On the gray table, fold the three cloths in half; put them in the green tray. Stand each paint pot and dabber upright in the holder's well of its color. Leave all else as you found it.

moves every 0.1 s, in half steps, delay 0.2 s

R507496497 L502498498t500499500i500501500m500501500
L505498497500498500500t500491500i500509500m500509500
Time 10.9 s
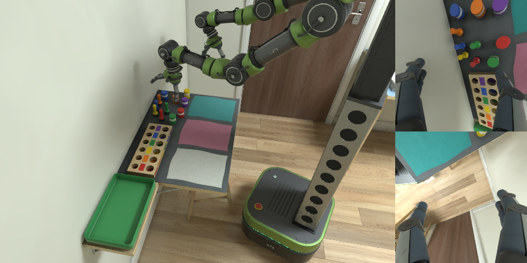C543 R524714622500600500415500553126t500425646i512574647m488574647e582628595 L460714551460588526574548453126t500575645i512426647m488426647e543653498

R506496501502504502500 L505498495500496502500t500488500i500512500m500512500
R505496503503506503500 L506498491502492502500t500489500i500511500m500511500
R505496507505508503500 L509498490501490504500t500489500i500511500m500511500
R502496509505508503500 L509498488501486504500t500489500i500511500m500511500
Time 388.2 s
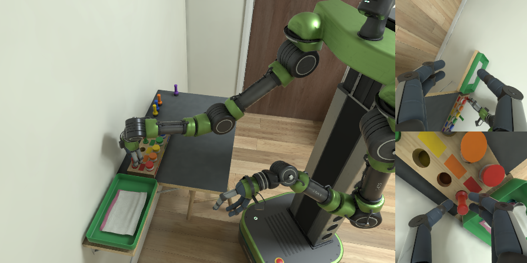C543 R430745462500600495566497425028t500476646i512522647m488522647e524697477 L523721386433571477433429477060t500539645i512462646m488462647e649732391

R502470500
R502466500
R504464501
R502470500
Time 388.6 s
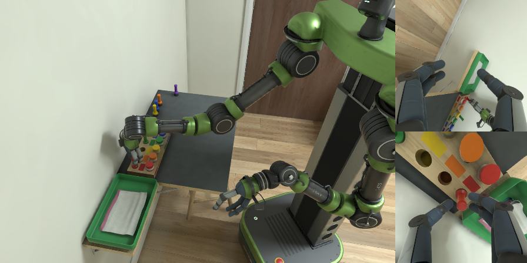C543 R430741462499600495566497425028t500476646i512522647m488522647e524696477 L523721386433571477433429477060t500539645i512462646m488462647e649732391

R502480500
R502490500
hold
hold
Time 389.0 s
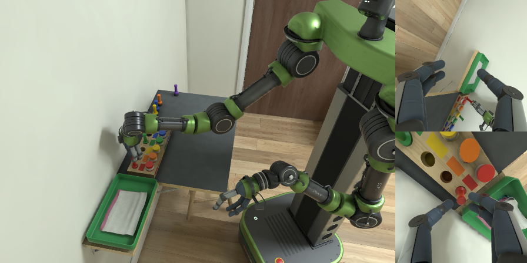C543 R430737462500600495566497425028t500476646i512522647m488522647e524696476 L523721386433571477433429477060t500539645i512462646m488462647e649732391

R504494509502500502500t500501500
R506490520503500503500
R509484533505498503500
R510482545507498504500
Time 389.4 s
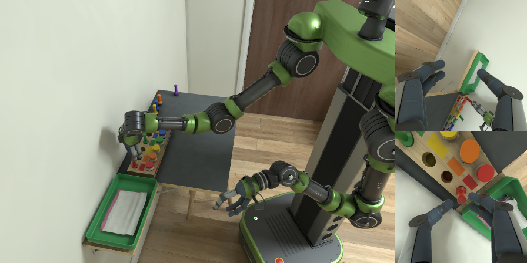C543 R430736462499600496566497425028t500477646i512522647m488522647e524696476 L523721386433571477433429477060t500539645i512462646m488462647e649732391

R513484560507498504500
R516488573507498506500
R519494588505498505500
R519496599505496507500
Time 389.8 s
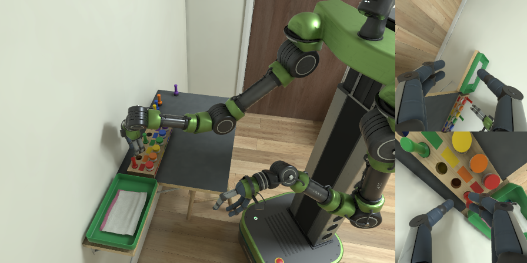C543 R432733472497600500566502425027t500477646i512522647m488522647e527701480 L523721386433571477433429477060t500539645i512462646m488462647e649732391

R518498609
R520498611503498507500
R520498611503498507500
R520498611503498507500
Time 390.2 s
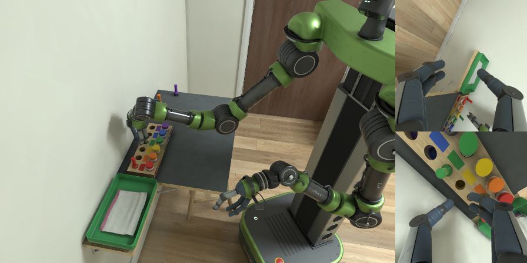C543 R434733486493600501568505426027t500477646i512522647m488522647e530706486 L523721386433571477433429477060t500539645i512462646m488462647e649732391

R519498613
R519498613501498504500
R517498613501498506500
R518500611501498506500
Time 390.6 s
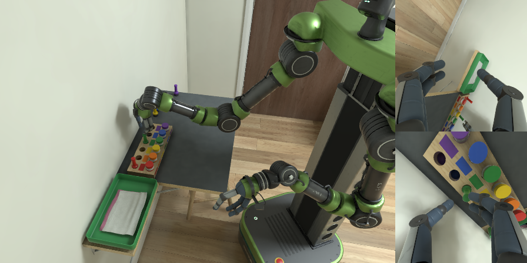C543 R438733507490599502568508427027t500477646i512522647m488522647e535712496 L523721386433571477433429477060t500539645i512462646m488462647e649732391

R517498613503498507500
R518498611503498507500
R518498609503498507500
R517498606503498507500
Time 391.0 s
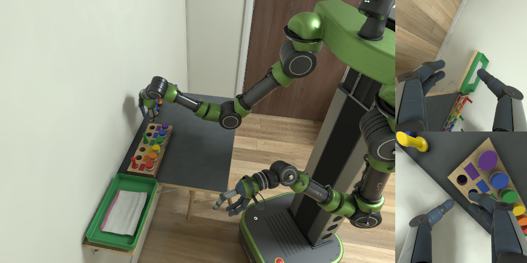C543 R440733523487599503569511428027t500477646i512522647m488522647e538714502 L523721387433571477433429477060t500539645i512462646m488462647e649732391

R514500600
R512502591501498504500
R510506580
R508510572
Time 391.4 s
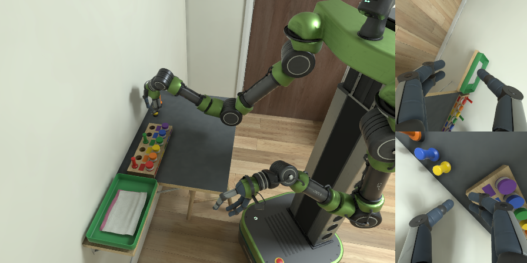C543 R442733540484599503569514429027t500477646i512522647m488522647e541715509 L523721387433571477433429477060t500539645i512462646m488462647e649732391

R507512561
R505512550
R503510540
R504508530
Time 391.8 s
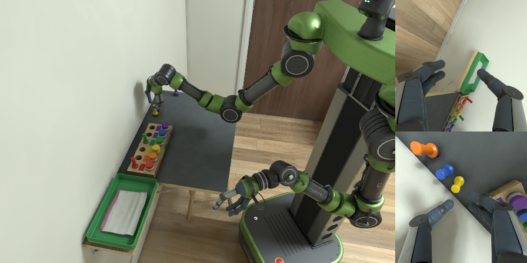C543 R443735552483598503569514429027t500477646i512522647m488522647e542715514 L523721387433571477433429477060t500539645i512462646m488462647e649732391

R502504519
hold
hold
hold
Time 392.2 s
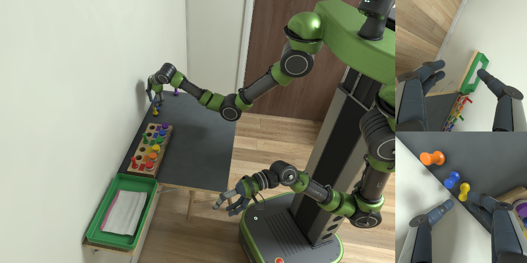C543 R443737557483598503569514429027t500477646i512522647m488522647e542714517 L523721387433571477433429477060t500539645i512462646m488462647e649732391

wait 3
R503496497
hold
hold
R502498498
hold
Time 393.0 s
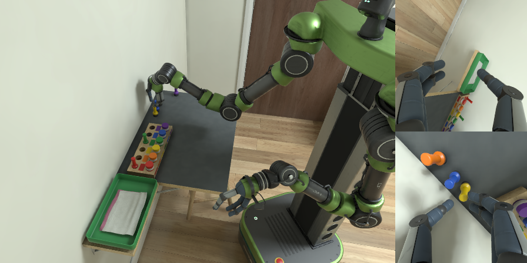C543 R443737557483598503569514429027t500477646i512522647m488522647e542714517 L523721387433571477433429477060t500539645i512462646m488462647e649732391

hold
R502500500
R502504500
R502512500
R502518500
R502522500
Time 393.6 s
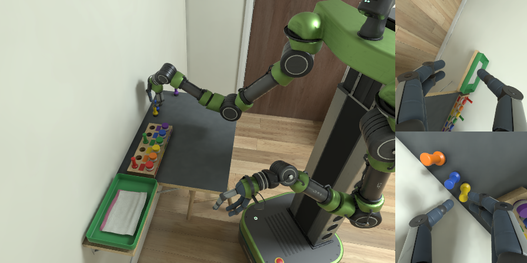C543 R443738557483598503569514429027t500477646i512522647m488522647e542715517 L523721387433571477433429477060t500539645i512462646m488462647e649732391

R502524498
R502524498
R502524498
R502520498
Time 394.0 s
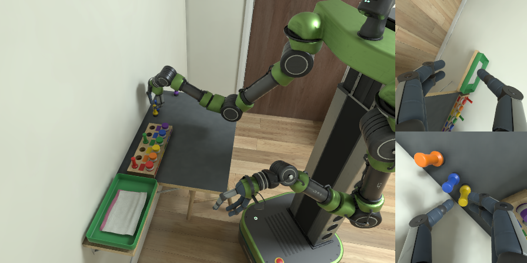C543 R443742557483598503569514429027t500477646i512522647m488522647e543715517 L523721387433571477433429477060t500539645i512462646m488462647e649732391

R502518498
R502512498
R502510500
hold
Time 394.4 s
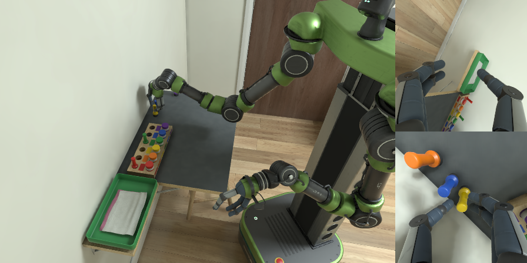C543 R443746557483598503569514429027t500477646i512522647m488522647e544716516 L523721387433571477433429477060t500539645i512462646m488462647e649732391

hold
R502498498
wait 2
Rt500506500i500495500m500495500
hold
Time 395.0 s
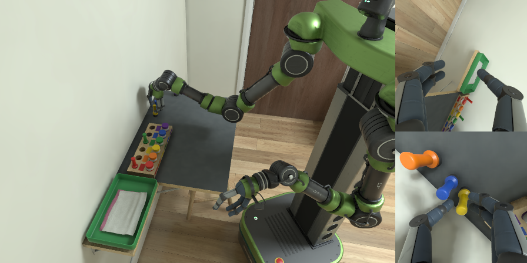C543 R443747557483598503569514429027t500477646i512522647m488522647e544716516 L523721387433571477433429477060t500539645i512462646m488462647e649732391

Rt500506500i500495500m500495500
Rt500506500i500495500m500495500
Rt500506500i500495500m500495500
Rt500506500i500495500m500495500
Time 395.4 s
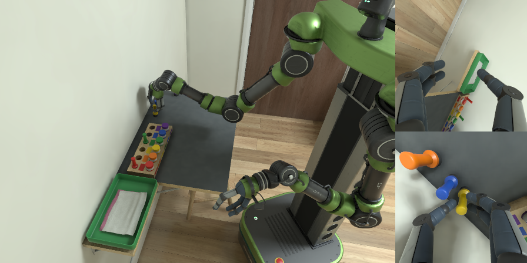C543 R443747557483598503569514429016t500484646i512517647m488517647e544716516 L523721387433571477433429477060t500539645i512462646m488462647e649732391

Rt500506500i500495500m500495500
Rt500501500i500495500m500499500
Rt500503498i500498499m500498499
Rt500507497i500496498m500495498
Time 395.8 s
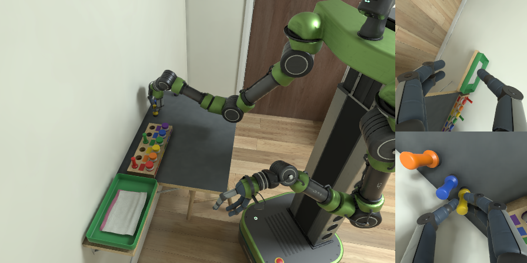C543 R443747557483598503569515429008t500488647i512513647m488514647e544716516 L523721387433571477433429477060t500539645i512462646m488462647e649732391

Rt500509496
Rt500506497
Rt500505498m500495498
Ri500495498m500494498
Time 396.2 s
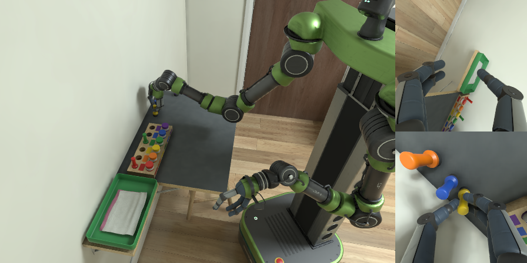C543 R443747557483598503569514429006t500490645i512512647m488513647e544716516 L523721387433571477433429477060t500539645i512462646m488462647e649732391

hold
Rt500506498
hold
hold
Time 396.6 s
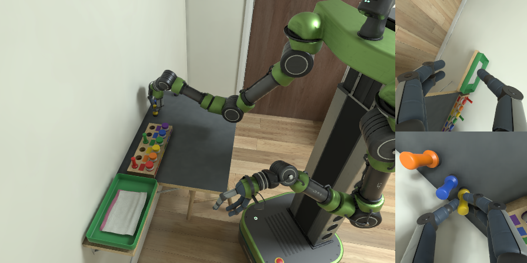C543 R443747557483598503569514429006t500490645i512512646m488513647e544716516 L523721387433571477433429477060t500539645i512462646m488462647e649732391

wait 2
R502488498
R502478498m500494497
R502464498
R502456498t500507497i500495498m500493497
R501444496500498500500
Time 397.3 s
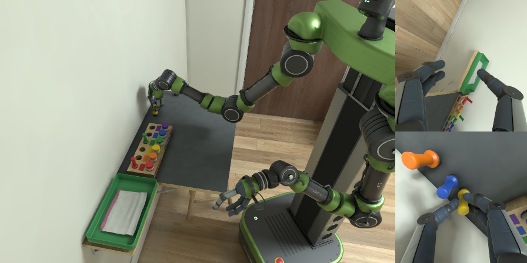C543 R443745557483598503569514429006t500490645i512512646m488513647e544716516 L523721387433571477433429477060t500539645i512462646m488462647e649732391

R502436490m500493498
R500432471498496500500
R501432451498494500500
R500438428498494500500
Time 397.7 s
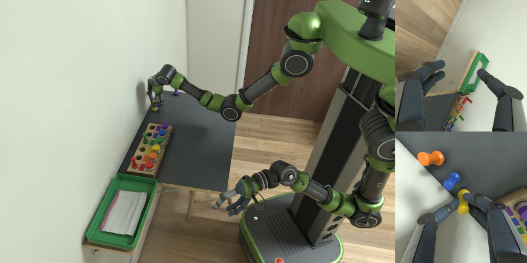C543 R443738557483598503570514430005t500490645i512512646m488513646e542715517 L523721387433571477433429477060t500539645i512462646m488462647e649732391

R501446414498494498500
R499456403498494498500
R498462399498494498500
R497474397498494500500
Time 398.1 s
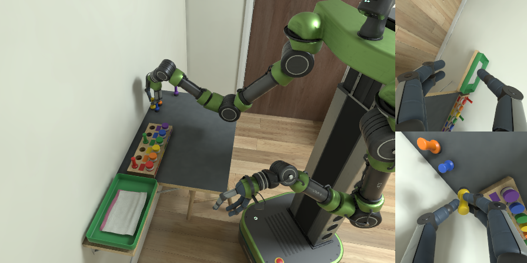C543 R443728547483599502572514432005t500490645i512512646m488513647e540713514 L523721387433571477433429477060t500539645i512462646m488462647e649732391

R495482394496494499500
R492490393496492499500
R490494393497492497500
R487496394497492497500
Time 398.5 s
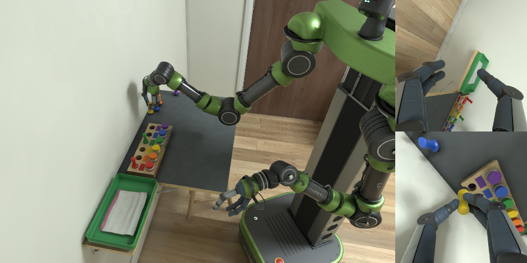C543 R442723528484599500575512434005t500490645i512512646m488513647e538713506 L523721387433571477433429477060t500539645i512462646m488462647e649732391

R487498394498492498500
R487498396498492500500
R486498400498492500500
R486500407496492499500
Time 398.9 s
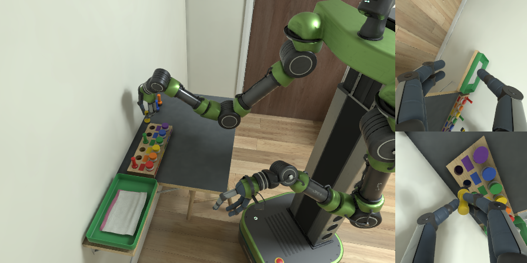C543 R439723511485599498578510438005t500490645i512512646m488513647e536712499 L523721387433571477433429477060t500539645i512462646m488462647e649732391

R487502413
R488510419496494499500
R489518430
R493532449498496500500
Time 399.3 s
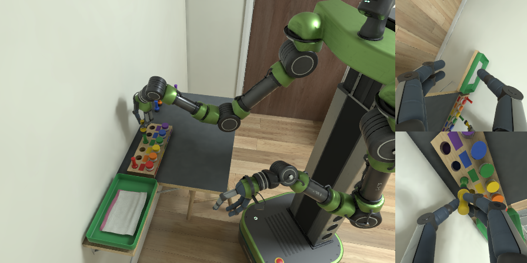C543 R437723497486599496580509441005t500490645i512512646m488513647e534711494 L523721386433571477433429477060t500539645i512462646m488462647e649732391

R496544470
R501550488
R501548496
R502542500
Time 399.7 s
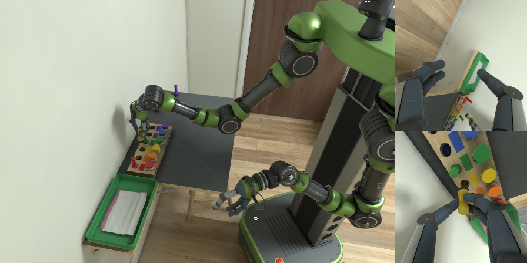C543 R435728488487599495581508442005t500490645i512512646m488513647e535711491 L523721386433571477433429477060t500539645i512462646m488462647e649732391

R502538500
R502530500
R502524500
R502516500
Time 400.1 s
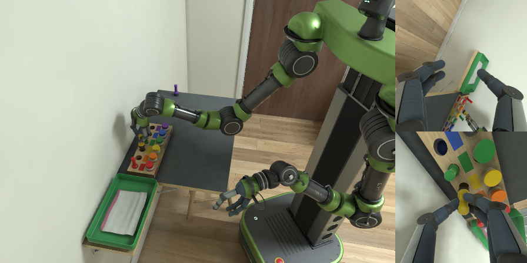C543 R435735488487599495581508442005t500490645i512512646m488513647e537712491 L523721387433571477433429477060t500539645i512462646m488462647e649732391

hold
hold
hold
hold
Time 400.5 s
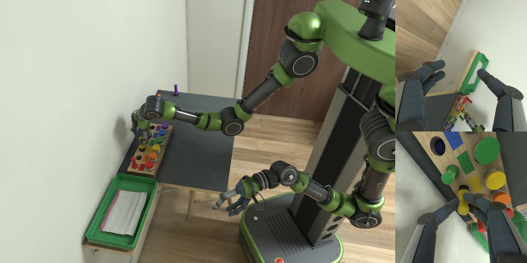C543 R435739488487599495581508442005t500490645i512512646m488513647e538713491 L523721386433571477433429477060t500539645i512462646m488462647e649732391

R504498501t500506498i500494498m500492497
hold
R504500501
R502502500
R502504500
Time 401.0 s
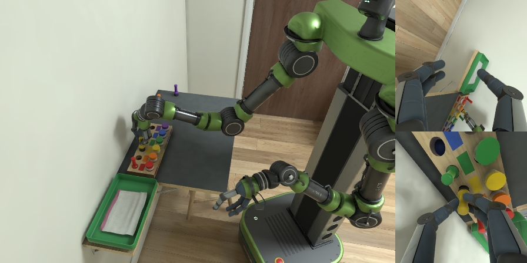C543 R435739488486599495581508442005t500490645i512511646m488513647e538713491 L523721386433571477433429477060t500539645i512462646m488462647e649732391

R502504500
R502504500
R502504500
R502506500
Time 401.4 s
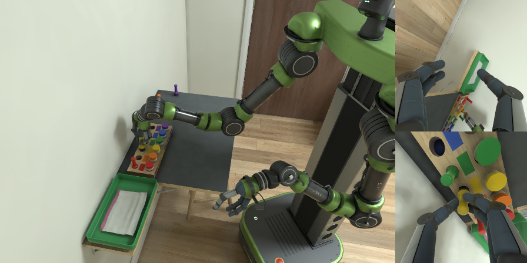C543 R435740488486599495581508442005t500490645i512511646m488513647e538714491 L523721386433571477433429477060t500539645i512462646m488462647e649732391

R502508500
R502510500
R502512498
R502512498
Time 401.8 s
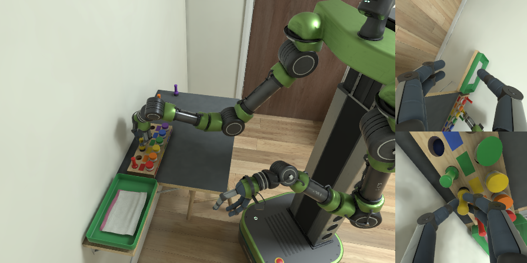C543 R435741488487599495581508442005t500490645i512511646m488513647e539714491 L523721386433571477433429477060t500539645i512462646m488462647e649732391

R502512498
R502510500
R502508500
hold
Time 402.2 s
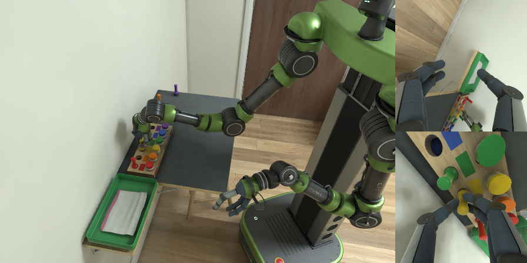C543 R435744488486599495581508442005t500490645i512511646m488513647e539714491 L523721386433571477433429477060t500539645i512462646m488462647e649732391

R502502500
hold
hold
hold
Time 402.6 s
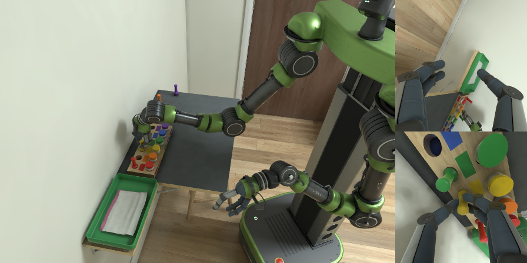C543 R435745488486599495581508442005t500490645i512511646m488513647e540715491 L523721386433571477433429477060t500539645i512462646m488462647e649732391

Rt500505499i500496499m500494498
Rt500502499i500499499m500498499
Rt500499500i500501500m500501500
Rt500498500i500502500m500502500
Rt500497500i500503500m500503500
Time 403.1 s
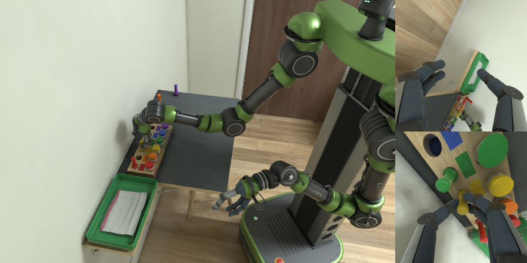C543 R435745488486599495581508442006t500489646i512512646m488513647e540715491 L523721386433571477433429477060t500539645i512462646m488462647e649732391

Rt500496500i500505500m500504500
Rt500489500i500511500m500511500
Ri500508500m500508500
Rt500493500m500504500
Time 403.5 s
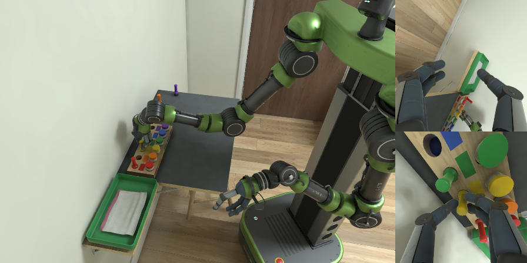C543 R435745488486599495581508442016t500484646i512517646m488518647e540715491 L523721386433571477433429477060t500539645i512462646m488462647e649732391

hold
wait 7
R502494500
R502490500
R502484500
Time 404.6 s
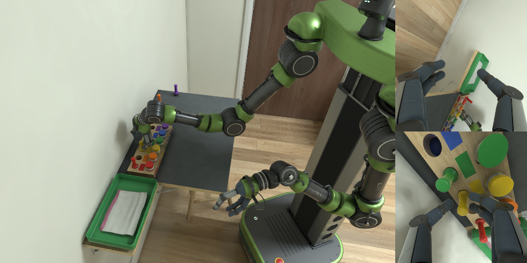C543 R435745488486599495581508442028t500477646i512522646m488522647e540715491 L523721386433571477433429477060t500539645i512462646m488462647e649732391

R502478498
R502472498
R500468498
R500466500
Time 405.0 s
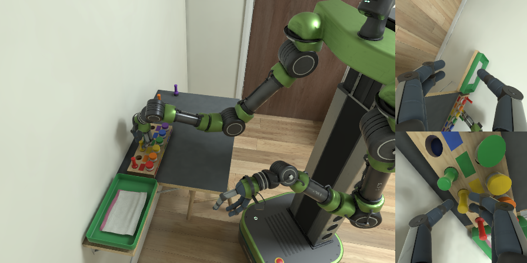C543 R435742488486599495581508442028t500477646i512522646m488522647e539714491 L523721386433571477433429477060t500539645i512462646m488462647e649732391

R502466500
R502476500
hold
hold
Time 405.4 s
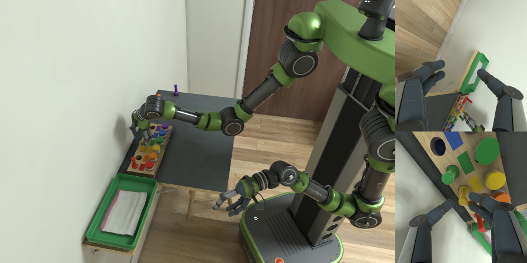C543 R435738488486599495581508442028t500477646i512522646m488522647e538713491 L523721386433571477433429477060t500539645i512462646m488462647e649732391

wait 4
R502498500
hold
hold
R504492509504502501500i500499500
R506486518506506501500
R507480532510510500500
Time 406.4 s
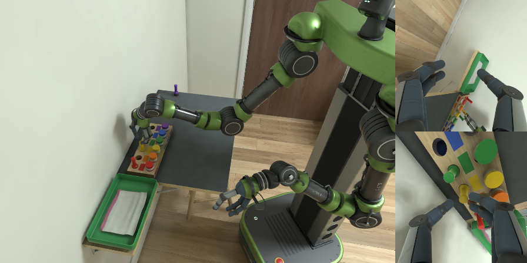C543 R435736488486599495581508442028t500477646i512522646m488522647e537713491 L523721386433571477433429477060t500539645i512462646m488462647e649732391

R508478545510514500500
R510482564508518500500
R515490579504520499500
R516496594500520498500
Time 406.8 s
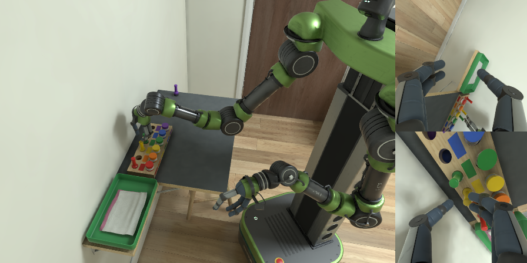C543 R436734493486599500578511438028t500477646i512521646m488522647e537713492 L523721386433571477433429477060t500539645i512462646m488462647e649732391

R515498604500518500500
R516498608498518500500
R516498610498518500500
R516498608498516500500
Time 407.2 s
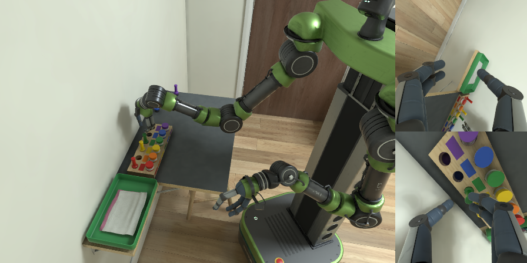C543 R438733506487599502572511431028t500477646i512521646m488522647e537713496 L523721386433571477433429477060t500539645i512462646m488462647e649732391

R516500610498516500500
R516500610498516500500
R514500610498516500500
R514498610498516500500
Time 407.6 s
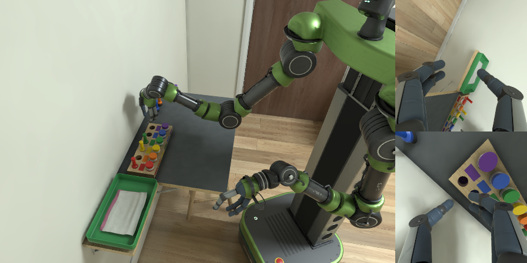C543 R440733527487599502564510424028t500477646i512521646m488522647e538713505 L523721387433571477433429477060t500539645i512462646m488462647e649732391

R514498608500516500500
R513498606500516500500
R512500599500516500500
R511504589500514500500
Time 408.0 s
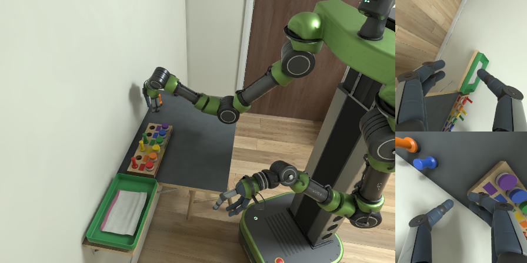C543 R442733542488599502558509419028t500477646i512521646m488522647e537712511 L523721387433571477433429477060t500539645i512462646m488462647e649732391

R509510578500510500500
R506512565500508502500
R506512555500506502500
R505512542
